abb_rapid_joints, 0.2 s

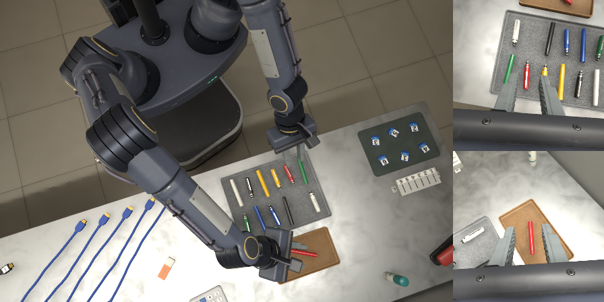R joints -13 55 -14 67 42 31 107, 715 -54 162, 51 50 -70, 70 -72 0, 34. L joints -53 41 -47 114 39 11 147, 517 87 144, 52 -11 -85, -21 -98 0, 27. Torso joints 494. Base. Camera 538 -151 1011, -16 12 -98, 58 81 0
T_ROB_R: MoveAbsJ [-12.9,54.7,-14.0,67.0,41.9,31.5,107.1], vmax, fine, tool0;
T_ROB_R: g_MoveTo 34.1;
T_ROB_L: MoveAbsJ [-53.5,40.5,-46.6,113.7,39.4,10.6,146.7], vmax, fine, tool0;
T_ROB_L: g_MoveTo 27.0;
Set_torso [493.9];
Set_base [0.0,0.0,0.0];

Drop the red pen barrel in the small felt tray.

Stop;
